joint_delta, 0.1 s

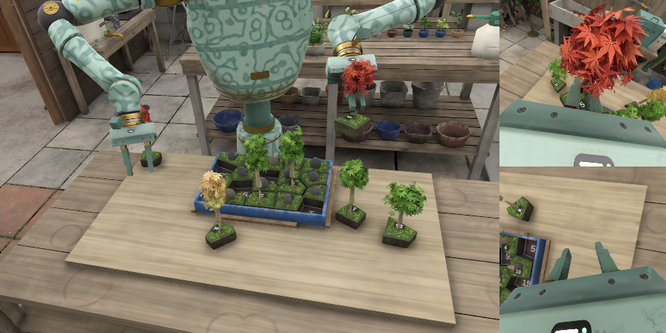R joints 81 77 -117 118 48 -50 -98, 405 -381 148, 50 0 -87, -1 -100 0, 46. L joints 76 50 -92 125 35 -80 -71, 522 167 320, 87 -12 -48, -12 -99 3, 10. Torso joints 515. Base. Camera 1291 -157 794, -79 6 -62, 15 98 -9

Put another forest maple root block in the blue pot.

R499500500499499501500500 L524465502548534470496497 B500500500
